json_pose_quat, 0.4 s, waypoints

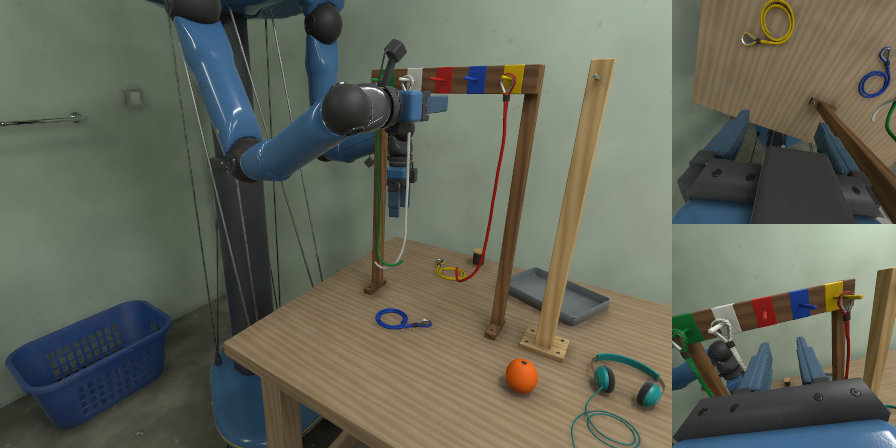R 582 -54 505, 14 99 0, 99 -14 0, 36. L 394 173 203, 4 0 -100, 24 -97 1, 94. Base. Camera 928 -754 547, -60 72 -35, 77 64 -1
{"right": {"position": [0.582, -0.054, 0.505], "rotation": [0.464, -0.534, -0.465, -0.532], "gripper": 0.036}, "left": {"position": [0.394, 0.173, 0.203], "rotation": [0.004, 0.992, 0.123, 0.018], "gripper": 0.094}, "base": [0.000, 0.000, 0.000]}

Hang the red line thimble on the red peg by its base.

{"right": {"position": [0.693, -0.048, 0.504], "rotation": [0.461, -0.537, -0.464, -0.533]}, "left": {"position": [0.394, 0.172, 0.203]}}
